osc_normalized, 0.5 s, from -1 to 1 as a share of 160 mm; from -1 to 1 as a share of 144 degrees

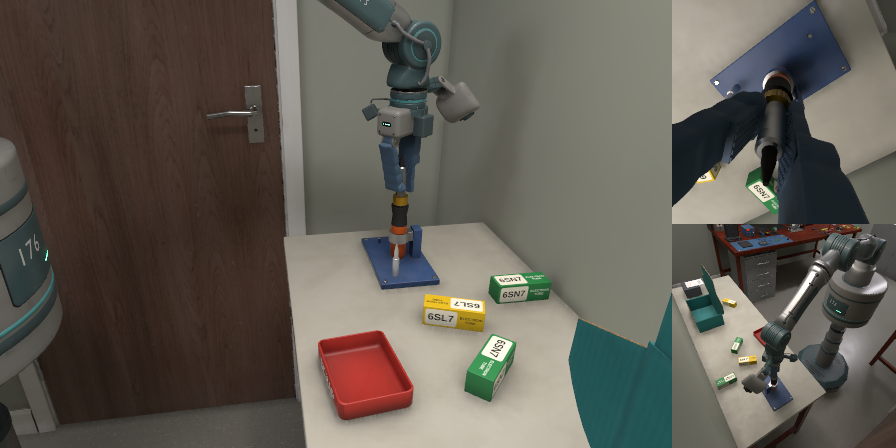R 756 136 163, 0 -1 -100, 84 54 0, 16. Camera 422 -656 478, 22 88 -42, 97 -25 -1

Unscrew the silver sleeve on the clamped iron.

[-0.049, 0.020, 0.001, -0.001, 0.002, 0.430, 1.00]
